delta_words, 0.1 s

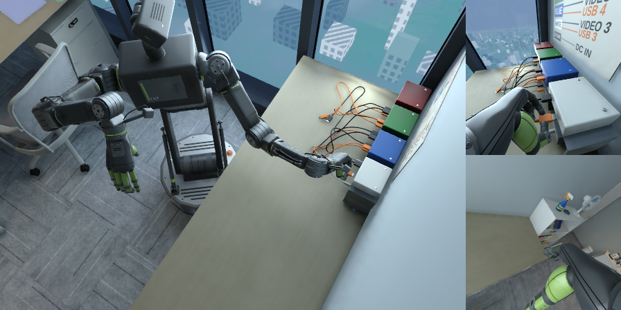R -372 1001 454, 0 100 0, 9 0 -100, 96, tips 15 -12 123, 21 106 124, 4 106 125, -13 107 122, -28 104 102. L 341 1376 587, 47 85 -24, -44 -1 -90, 5, tips 17 -32 107, 18 -58 110, 7 -45 63, -10 -42 57, -22 -42 51. Base. Camera 1526, -7 89 44, 100 8 0

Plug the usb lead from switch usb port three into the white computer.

R right 0 L right 2 down 1 near 3 tipaway 0 close 5t500486490i504519486m500500500r500501500l501501501 B500500500
